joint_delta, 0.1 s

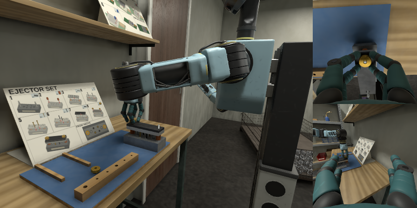R joints 11 30 33 100 -71 92 -147, 473 -320 1157, 46 89 -7, 89 -46 2, 112, tips 19 -66 131, 19 66 131, -19 66 131, -19 -66 131. L joints 74 35 -77 99 -103 95 -32, 474 115 982, 0 0 -100, -6 -100 0, 18, tips 19 17 131, 19 -17 131, -19 -17 131, -19 17 131. Torso joints 755. Base. Camera 5 774 1226, 46 -87 -20, -88 -47 4

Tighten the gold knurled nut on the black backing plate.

L482495522500485515873499t500500500i500500500m500500500r500501500 B500500500
